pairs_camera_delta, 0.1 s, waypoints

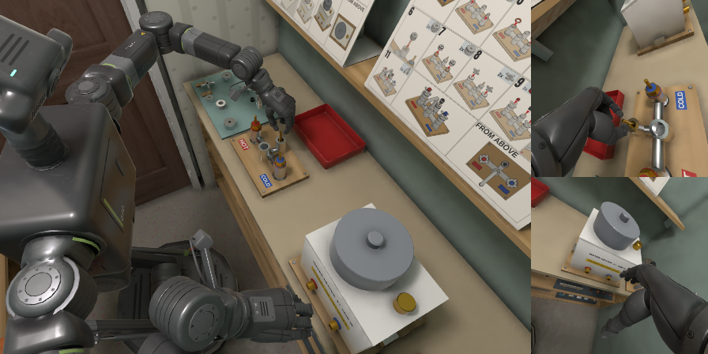R 8 246 556, 2 57 82, 99 -15 8, 96, tips 15 -12 123, 21 106 124, 4 106 125, -13 107 122, -28 104 102. L 48 -149 965, 8 58 81, -87 -36 35, 7, tips 15 -31 124, 16 -63 125, 6 -44 74, -10 -40 66, -22 -40 59. Base. Camera 834, -2 -57 -82

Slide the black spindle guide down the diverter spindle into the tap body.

R: position x=-1 y=-1 z=+0 rotation rx=-0.1 ry=+0.1 rz=-0.1 thumb thumb_x=+0 thumb_y=+0 thumb_z=+0 | L: position x=+0 y=-7 z=-10 rotation rx=-0.3 ry=-0.8 rz=+0.0 grip=+1 thumb thumb_x=+0 thumb_y=-1 thumb_z=+0 index index_x=+0 index_y=+2 index_z=+0 middle middle_x=+0 middle_y=+0 middle_z=+0 ring ring_x=+0 ring_y=+0 ring_z=+0 little little_x=+0 little_y=+0 little_z=+0 | base forward=+0 left=+0 turn_left=+0.0
